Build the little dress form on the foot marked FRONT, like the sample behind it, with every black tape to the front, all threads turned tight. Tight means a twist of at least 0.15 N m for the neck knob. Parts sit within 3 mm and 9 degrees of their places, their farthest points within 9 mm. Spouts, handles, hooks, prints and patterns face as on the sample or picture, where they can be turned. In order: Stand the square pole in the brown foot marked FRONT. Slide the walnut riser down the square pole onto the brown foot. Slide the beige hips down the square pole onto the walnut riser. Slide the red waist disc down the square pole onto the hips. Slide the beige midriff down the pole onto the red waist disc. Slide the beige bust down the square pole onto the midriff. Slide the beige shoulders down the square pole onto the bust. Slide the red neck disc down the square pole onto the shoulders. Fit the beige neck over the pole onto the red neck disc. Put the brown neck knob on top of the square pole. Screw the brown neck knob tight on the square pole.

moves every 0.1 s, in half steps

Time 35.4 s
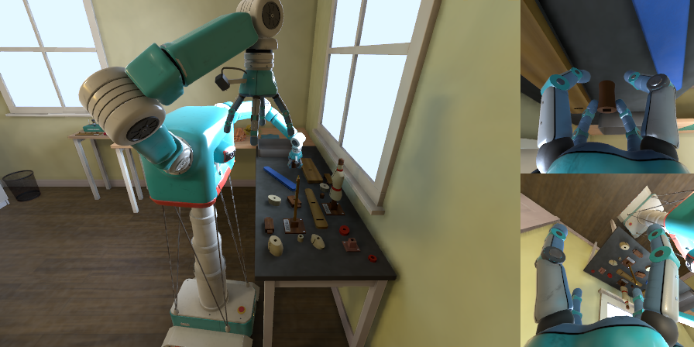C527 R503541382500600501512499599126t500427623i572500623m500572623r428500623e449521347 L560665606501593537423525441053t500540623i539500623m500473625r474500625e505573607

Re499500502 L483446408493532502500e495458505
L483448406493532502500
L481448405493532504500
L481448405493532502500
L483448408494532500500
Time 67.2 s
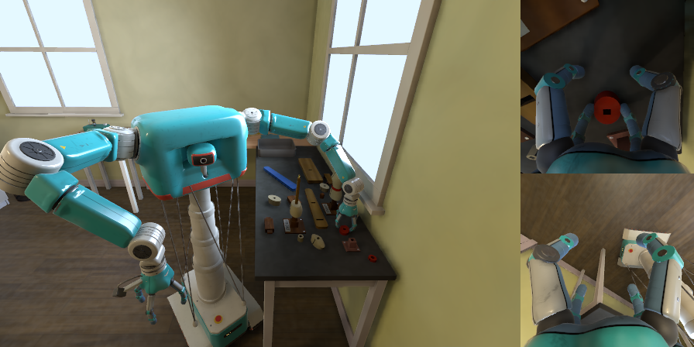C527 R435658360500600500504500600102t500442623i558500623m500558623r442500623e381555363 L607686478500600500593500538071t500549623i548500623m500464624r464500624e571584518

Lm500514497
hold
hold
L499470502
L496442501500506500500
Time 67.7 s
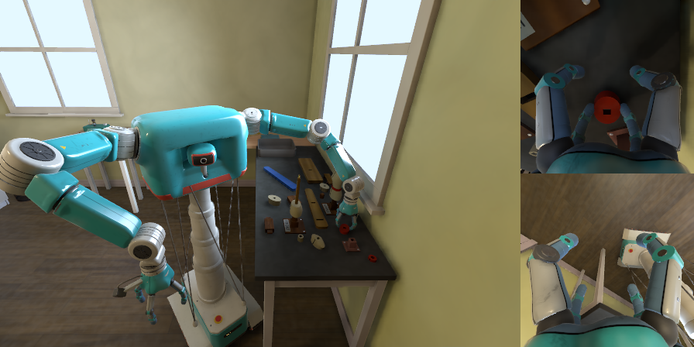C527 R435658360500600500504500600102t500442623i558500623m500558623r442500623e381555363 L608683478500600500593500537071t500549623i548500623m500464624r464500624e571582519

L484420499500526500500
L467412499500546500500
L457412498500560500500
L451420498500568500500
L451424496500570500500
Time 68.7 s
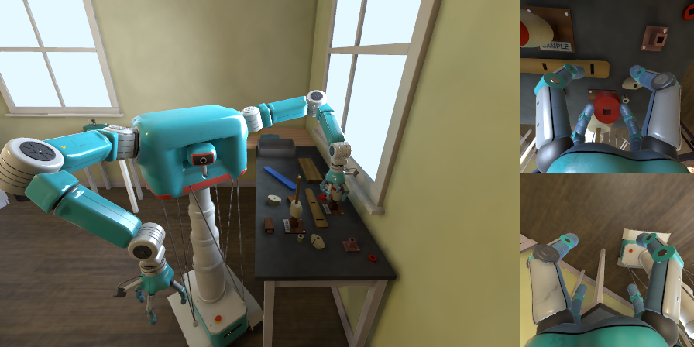C527 R435658360500600500504500600102t500442623i558500623m500558623r442500623e382555363 L584641476500600500572499430071t500549623i548500623m500464624r464500624e569554538

L451422498500570500500
L451422498500570500500
L449424498502570501500
L449426496502570501500
L449426496502570501500
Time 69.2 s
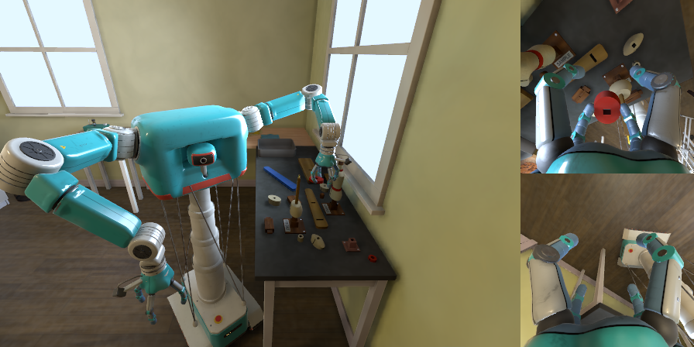C527 R435658360500600500504500600102t500442623i558500623m500558623r442500623e381555363 L571621475501600500514499401071t500549623i548500623m500464624r464500624e566547544

L447428497500572500500
L443434496500572500500
L439444495502570501500e493476496
L433458495502570501500
L429472494500568500500
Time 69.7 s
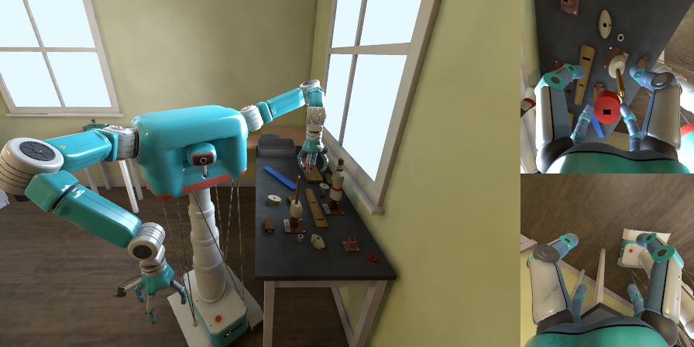C527 R435657360500600500504500600102t500442623i558500623m500558623r442500623e382555363 L557608474501600499456500410071t500549623i548500623m500464624r464500624e564542545

L435486496500556500500
L447492497500542500500
L470496498500524500500
L490498499
hold
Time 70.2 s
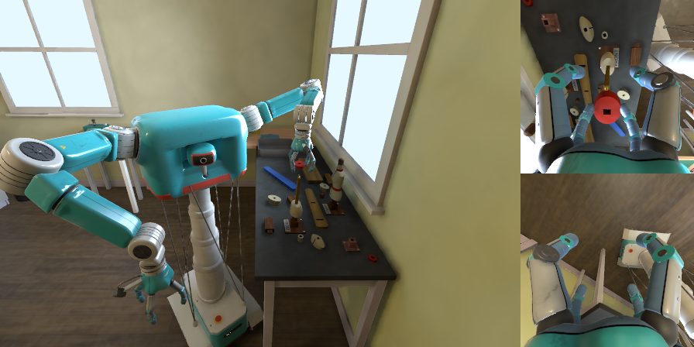C527 R435658360500600500504500600102t500442623i558500623m500558623r442500623e381555363 L546606473501600499429500430071t500549623i548500623m500464624r464500624e564541542

hold
hold
hold
hold
L501522498502500501500
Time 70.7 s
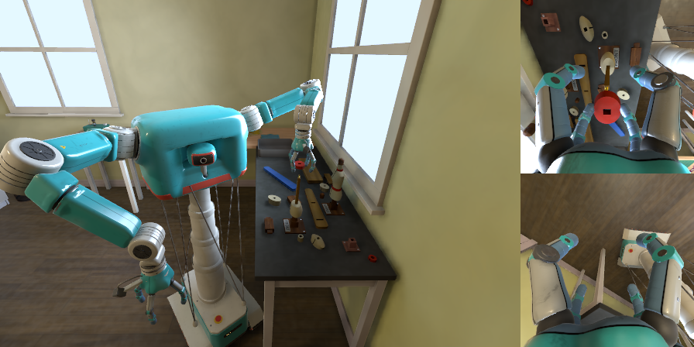C527 R435657360500600500504500600102t500442623i558500623m500558623r442500623e381555363 L546607473501600499429500429071t500549623i548500623m500464624r464500624e564541542

L499544496504498501500
L501548496502498499500
L501536496
L498526499
L498520501
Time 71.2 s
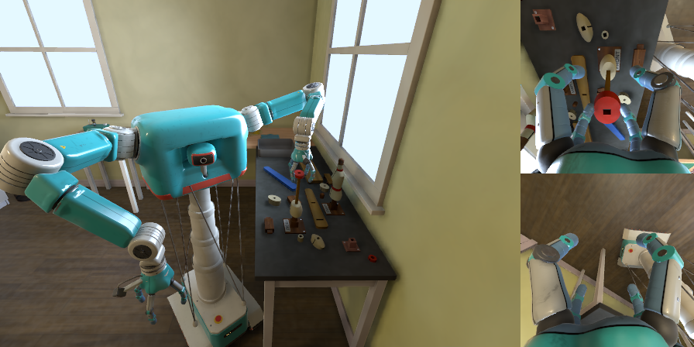C527 R435657360500600500504500600102t500442623i558500623m500558623r442500623e381555363 L546617472501600501430501429071t500549623i548500623m500464624r464500624e566544538

L499518502
L499518502
L499518502
L499516502
L499510502
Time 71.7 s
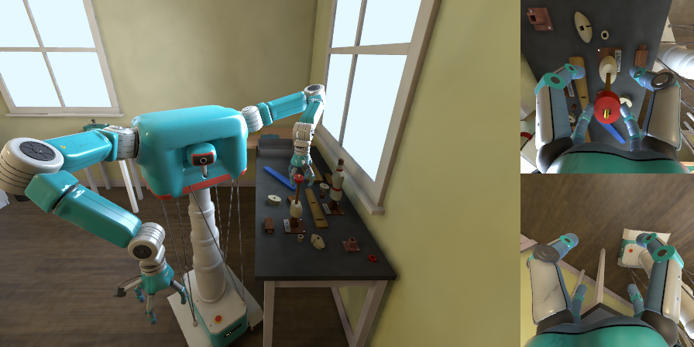C527 R435657360500600500504500600102t500442623i558500623m500558623r442500623e381555363 L546623472501600501430501429071t500549623i548500623m500464624r464500624e567546537

hold
hold
hold
hold
L497506497506500500500
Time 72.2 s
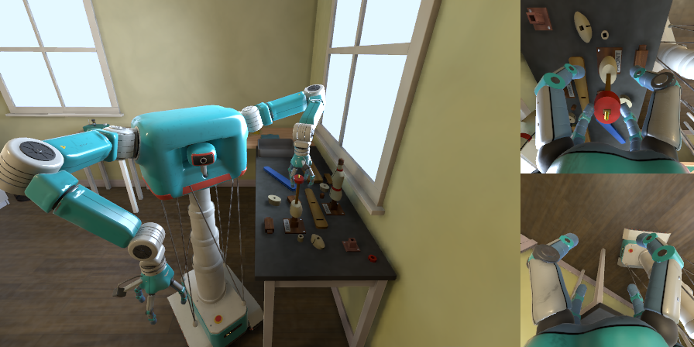C527 R435657360500600500504500600102t500442623i558500623m500558623r442500623e381555363 L546623472501600501430502429071t500549623i548500623m500464624r464500624e567547537

L495516495515500500500
L497516495525500501500e506500437
L499508496531500501500
L497502495529500500500
L497504497519500499500
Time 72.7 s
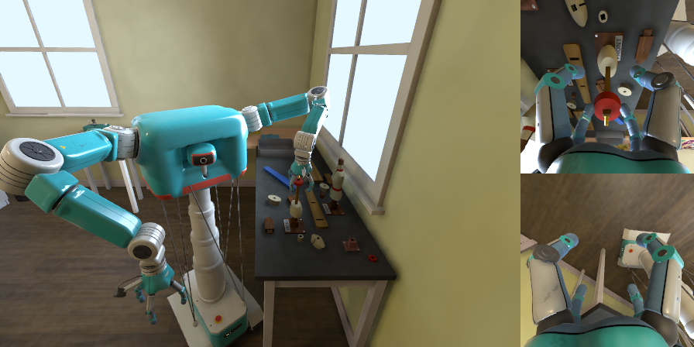C527 R435658360500600500504500600102t500442623i558500623m500558623r442500623e381555363 L545627471501597524430518431071t500549623i548500623m500464624r464500624e569547522

L498524499
L498548501498500499500
L498570501
L498582501
L498586499
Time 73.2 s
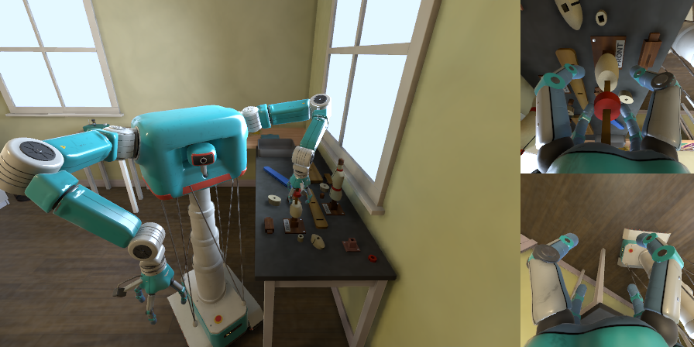C527 R435658360500600500504500600102t500442623i558500623m500558623r442500623e381555363 L545643471501597525430518431071t500549623i548500623m500464624r464500624e570555516

L500578500e505540476
L499558502e502530480
L499538502e501520488
L498518501
hold
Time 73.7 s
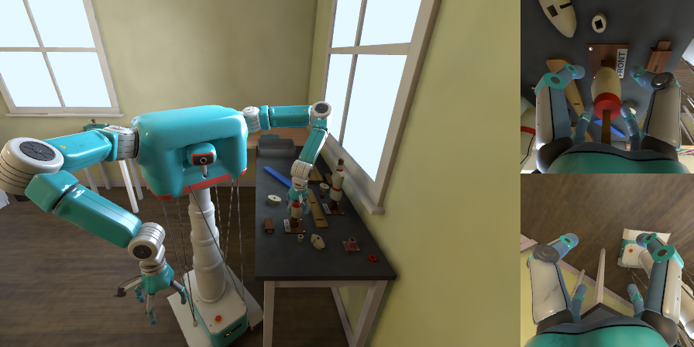C527 R435657360500600500504500600102t500442623i558500623m500558623r442500623e382555363 L545655471501597524430518431071t500549623i548500623m500464624r464500624e571562512

hold
hold
hold
Lm500487500r487500500
Lm500486501r486500501
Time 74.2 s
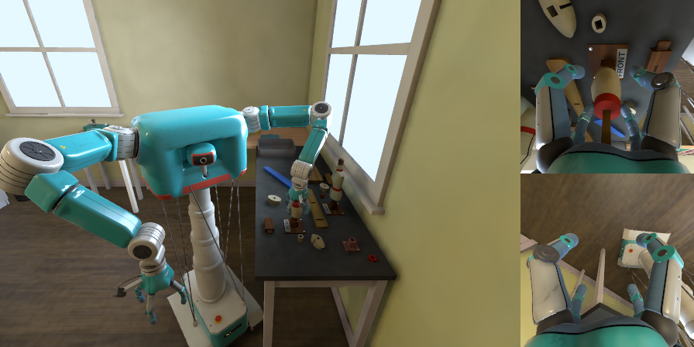C527 R435658360500600500504500600102t500442623i558500623m500558623r442500623e382555363 L545655471501597524430518431075t500549623i548500623m500460624r460500624e571562511

Lm500486500r486500500
Lm500489499r489500499
Lm500497499r497500499
Lm500501499r501500499
Lr503500500
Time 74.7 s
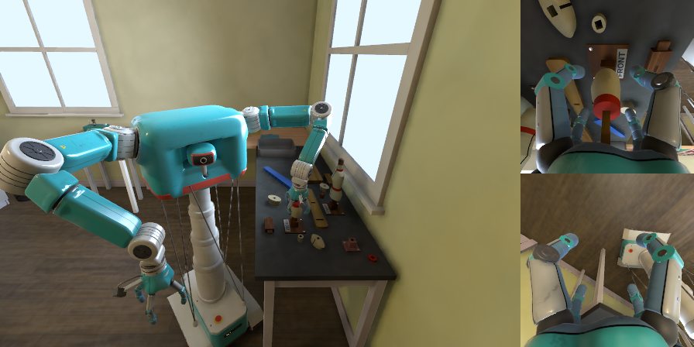C527 R435658360500600500504500600102t500442623i558500623m500558623r442500623e382555363 L545655471501597524430518431086t500548623i548500623m500449623r449500623e571562512

Lm500503500r503500500
hold
Lm500501500
hold
hold
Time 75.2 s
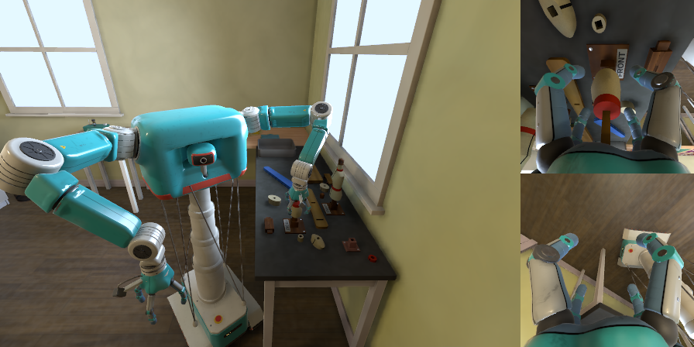C527 R435657360500600500504500600102t500442623i558500623m500558623r442500623e382555363 L545655471501597524430518431083t500548623i548500623m500452623r452500623e571562512

L499484473t500504500i505500500m500495500r496500500
L499468444
L499444431498500499500r496500500
L497424437496498499500
L498404462494496498500
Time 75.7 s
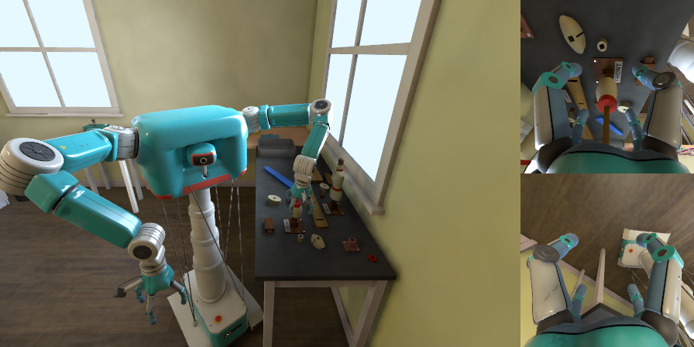C527 R435658360500600500504500600102t500442623i558500623m500558623r442500623e382555363 L545642456501597522431517430091t500552623i552500623m500448623r448500623e569558505

L499392489492496498500
L500386506492496498500e494438542
L504388516492496498500e492440550
L516396532490494497500
L529410552490494497500
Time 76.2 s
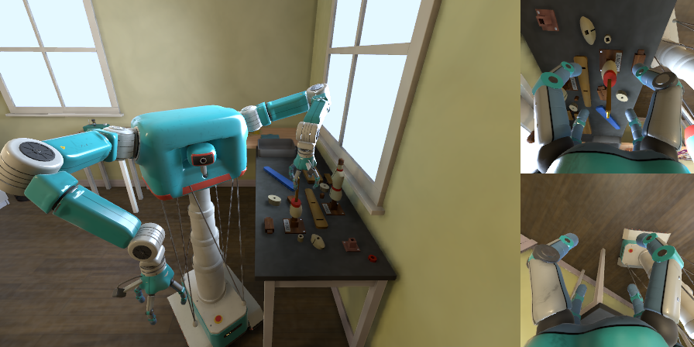C527 R435658360500600500504500600102t500442623i558500623m500558623r442500623e382555363 L548614460503599514434512426092t500552623i553500623m500447623r448500623e567543517

L543436575490494499500
L549460589490494499500
L553480596492496498500
L555492599492496498500
L557496599492496498500
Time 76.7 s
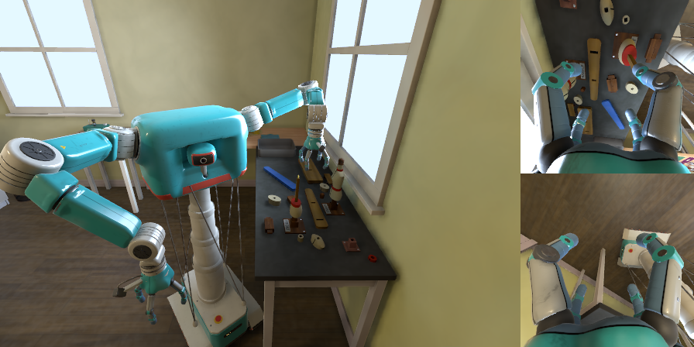C527 R435658360500600500504500600102t500442623i558500623m500558623r442500623e382555363 L562606484504600505438506422092t500552623i553500623m500447623r448500623e563543550

L557498599492496498500
L555498599494496498500
L555498599494494498500
L557498598492494498500
L557498598492496498500e443522569
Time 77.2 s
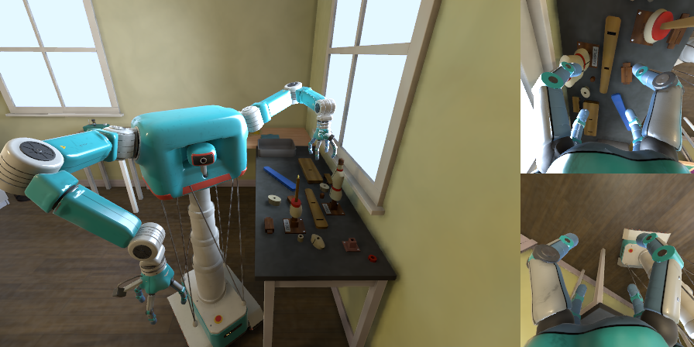C527 R435657360500600500504500600102t500442623i558500623m500558623r442500623e382555363 L577606510505600498442502419092t500552623i553500623m500447623r448500623e548548576

L555498599492496498500
L555498597492496500500
L555498597494496500500
L555498597492496498500
L555502597492496498500e471514523
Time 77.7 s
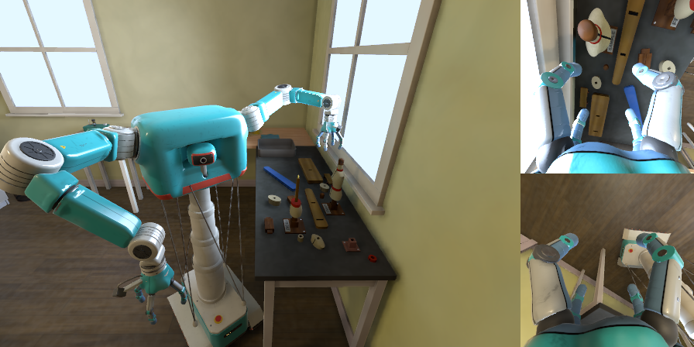C527 R435658360500600500504500600102t500442623i558500623m500558623r442500623e382555363 L591606533506599491444496417092t500552623i553500623m500447623r448500623e535552588

L553510596492496500500e481516515
L552530588490494499500e489514509
L546552578490494499500e496514505
L533576559490494497500
L521596537490496497500
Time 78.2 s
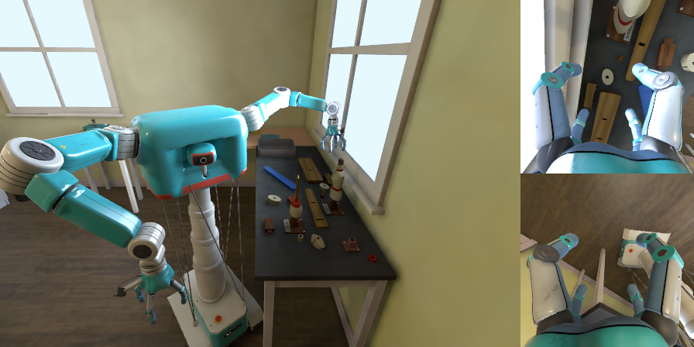C527 R435657360500600500504500600102t500442623i558500623m500558623r442500623e382555363 L604620556508598482449488415092t500552623i553500623m500447623r448500623e533555590

L510606517490496499500
L505608505492496500500e529492479
L500608500492496500500e545482465
L498606499492496500500e557484454
L500588500492496498500e559488448
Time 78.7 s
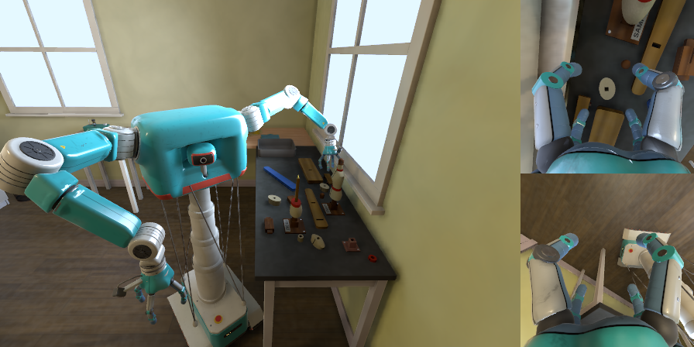C527 R435657360500600500504500600102t500442623i558500623m500558623r442500623e382555363 L605649557509596474452481414092t500552623i553500623m500447623r448500623e543554583

L500570500494498498500
L498562499494498500500
L501560498494496498500
L501562498494496498500e545530451
L500548500
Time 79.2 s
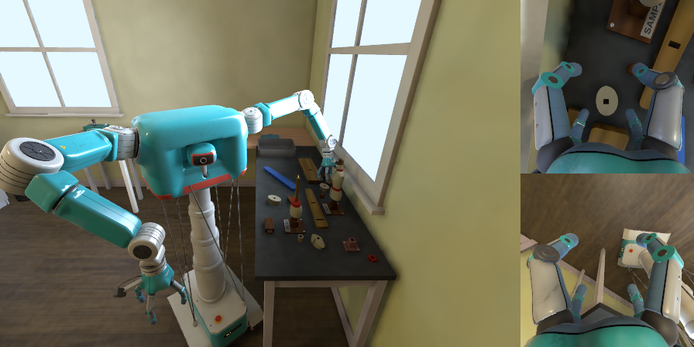C527 R435658360500600500504500600102t500442623i558500623m500558623r442500623e382555363 L605665557510595471454479414092t500552623i553500623m500447623r448500623e558555567

L498522501
hold
hold
hold
hold
